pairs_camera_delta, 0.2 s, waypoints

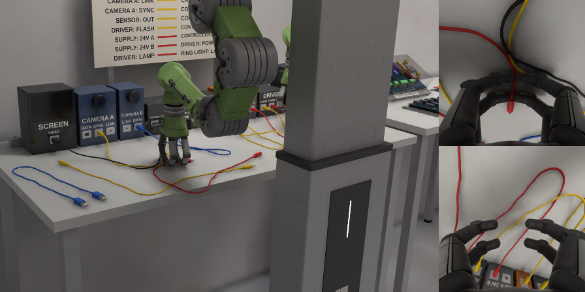R 250 -125 1989, -3 95 30, -48 25 -84, 40, tips 18 -28 131, 18 28 130, -18 28 131, -18 -28 131. L -131 54 1638, -3 95 31, -42 -29 86, 6, tips 19 19 130, 18 -3 131, -18 -10 130, -18 10 131. Base. Camera 551, 2 -95 -30

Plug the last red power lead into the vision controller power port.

R: position x=+0 y=+0 z=+0 grip=+1 thumb thumb_x=+0 thumb_y=+0 thumb_z=+0 index index_x=+0 index_y=+0 index_z=+0 middle middle_x=+0 middle_y=+0 middle_z=+0 ring ring_x=+0 ring_y=+0 ring_z=+0 | L: position x=+0 y=+2 z=-1 rotation rx=-0.2 ry=-0.1 rz=-0.3 grip=-6 thumb thumb_x=+0 thumb_y=-8 thumb_z=-2 index index_x=+0 index_y=+6 index_z=-5 middle middle_x=+0 middle_y=+8 middle_z=-3 ring ring_x=+0 ring_y=-9 ring_z=-5 | base forward=+0 left=+0 turn_left=+0.0
